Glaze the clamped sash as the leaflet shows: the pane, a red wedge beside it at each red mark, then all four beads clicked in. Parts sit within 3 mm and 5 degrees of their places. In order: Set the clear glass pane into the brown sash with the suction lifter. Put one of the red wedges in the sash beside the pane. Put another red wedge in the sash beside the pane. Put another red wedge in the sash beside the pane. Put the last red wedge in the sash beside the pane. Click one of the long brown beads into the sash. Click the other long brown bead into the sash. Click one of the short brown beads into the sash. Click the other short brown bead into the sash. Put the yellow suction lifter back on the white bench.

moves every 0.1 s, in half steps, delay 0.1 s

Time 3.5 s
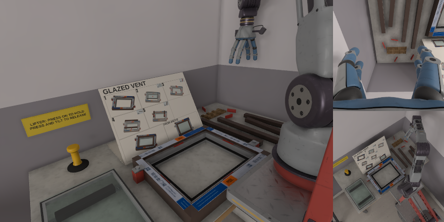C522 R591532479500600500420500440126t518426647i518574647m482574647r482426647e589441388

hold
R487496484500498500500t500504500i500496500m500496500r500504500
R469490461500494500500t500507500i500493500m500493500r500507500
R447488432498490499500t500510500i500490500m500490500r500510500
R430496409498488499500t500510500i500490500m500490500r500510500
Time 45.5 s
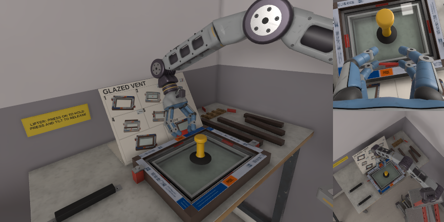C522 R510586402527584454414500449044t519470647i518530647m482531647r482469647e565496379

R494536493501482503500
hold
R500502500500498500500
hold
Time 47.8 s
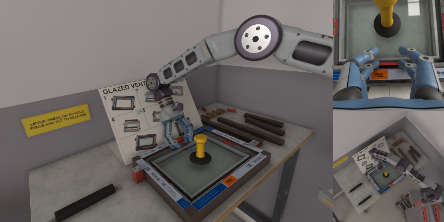C522 R508596401531585457419500441044t519470647i518530647m482531647r482470647e560506379

Rt500495500i500505500m500493498r500507498
Rt500492500i500508500m500497499r500502499
Rm500499499r500500499
Rm500500499r500499499
Rm500501499r500499499
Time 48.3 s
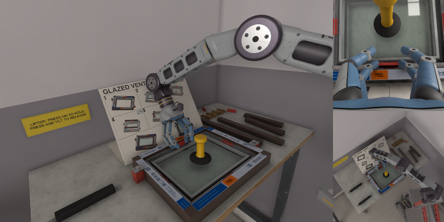C522 R508596401531585457419500441055t519464647i518535647m482531646r482469646e560506379

Rm500502500r500498500
Rm500503500r500497500
Rm500505501r500495501
Rm500505501
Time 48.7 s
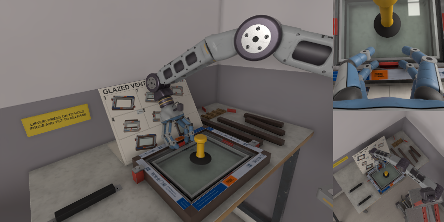C522 R508596401531585457419500441060t519462647i518538647m482533646r482466646e560506379

hold
R500498500m500503500r500498500
R500496500
Rr500499500
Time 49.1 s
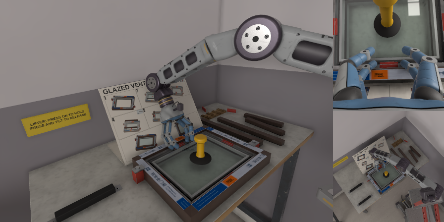C522 R508596401531585457419500441060t519462647i518538647m482538647r482462646e560506379

hold
hold
R509476504500488500500m500499500
R524452515498474499500
R557448540499458497500
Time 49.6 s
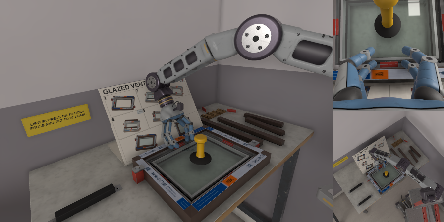C522 R508594402533585458421500439060t519462647i518538647m482539646r482462646e560505378

R587464566497446497500
R604478583497442497500
R605486590498444495500
R603494596498448495500
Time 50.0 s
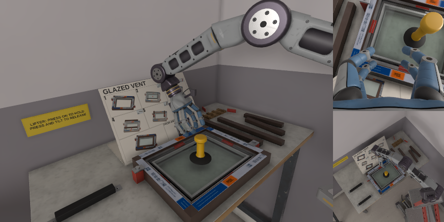C522 R524586413546584470446499416060t519462647i518538647m482538646r482462646e565497380

R601498600500448496500
R599502603500448496500
R595502604501448494500
R592504607502448494500
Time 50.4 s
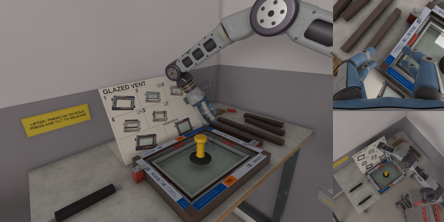C522 R542585431555582485475499403060t519462647i518538647m482538646r482462646e572491385

R588506609502448496500
R587508611502448496500
R584510614502446496500
R582512613502444494500
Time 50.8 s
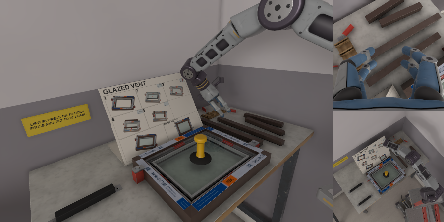C522 R562586456559581508514499401060t519462647i518538647m482538646r482462646e581488390

R581514617504444495500
R578516618503442497500
R573518614503440497500
R563520601503440497500
